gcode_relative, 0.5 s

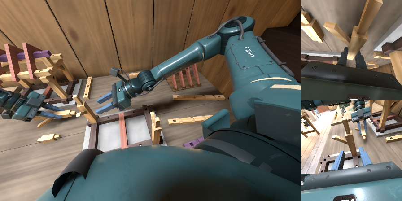R 414 8 133, 23 89 -40, 97 -25 1, 44. L 545 198 48, -14 -57 -81, 93 -36 9, 23. Base. Head -30 48. Camera 98 -39 443, 58 -33 -74, -50 -87 0

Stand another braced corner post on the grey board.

T2 G91 G1 X-28.1 Y-9.4 Z21.1 A-3.9 B-11.9 C-16.3 S0.0
